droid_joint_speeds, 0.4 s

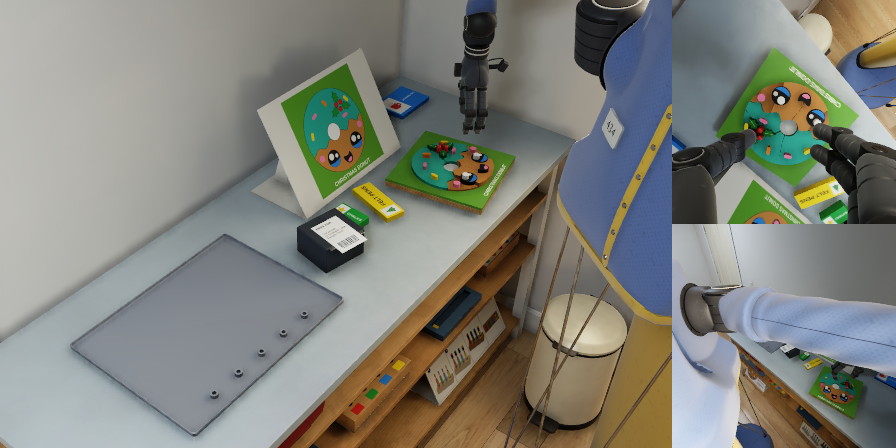R joints 80 133 -105 126 -69 -8 -1, 106 -743 177, 0 0 -100, 14 99 0, 72, tips 0 -48 177, 15 46 178, -15 46 178. Torso joints 862. Camera 851 949 1276, -18 -76 -63, -98 22 1

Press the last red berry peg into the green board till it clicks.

[-0.01, 0.03, 0.02, 0.04, -0.01, 0.00, 0.01, 0.53, 0.000, 0.000, 0.000, 0.000, 0.000, 0.000, 0.000, 0.000, 0.000, 0.001]
